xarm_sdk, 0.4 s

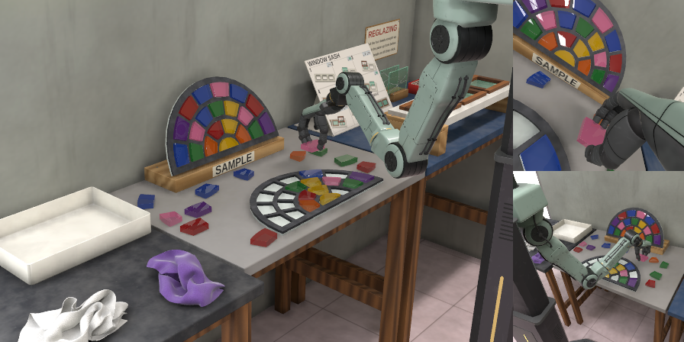R 609 -302 97, 3 -2 -100, 95 -32 4, 43, tips 20 24 149, 30 85 150, 8 85 150, -13 52 67. Base. Camera -392 1706 927, 48 -79 -39, -85 -52 1
arm.set_servo_cartesian([609.4, -301.6, 96.6, 177.8, 0.4, 71.4])
arm.set_gripper_position(314)
arm.move_thumb(19.7, 23.6, 148.6)
arm.move_index(30.4, 85.4, 149.8)
arm.move_middle(7.9, 85.2, 149.7)
arm.move_ring(-13.4, 51.7, 67.1)
base.move(0.0, 0.0, 0.0)

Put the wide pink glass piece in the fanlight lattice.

arm.set_servo_cartesian([612.6, -193.2, 79.9, 177.5, -0.1, 68.9])
arm.set_gripper_position(206)
arm.move_thumb(20.6, 37.6, 146.4)
arm.move_index(29.8, 78.9, 148.7)
arm.move_middle(7.7, 77.8, 147.7)
arm.move_ring(-13.3, 51.0, 67.7)
